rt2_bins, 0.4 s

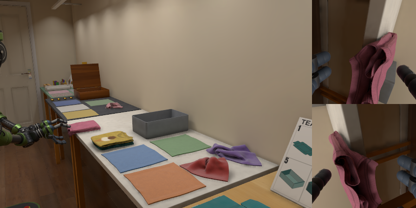R 434 -49 1, 94 5 -35, -35 8 -93, 91, tips 0 -55 146, 12 53 147, -12 53 147. L 439 65 1, 93 -9 -35, 35 6 93, 91, tips 0 55 145, 12 -54 147, -12 -53 147. Base. Camera 114 -1757 538, 50 84 -21, 86 -52 -3

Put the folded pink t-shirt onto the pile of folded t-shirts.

0 145 127 128 127 112 128 70 128 128 128 128 128 128 128 128 128 144 128 128 128 113 128 70 128 128 128 128 128 128 128 128 128 128 128 128
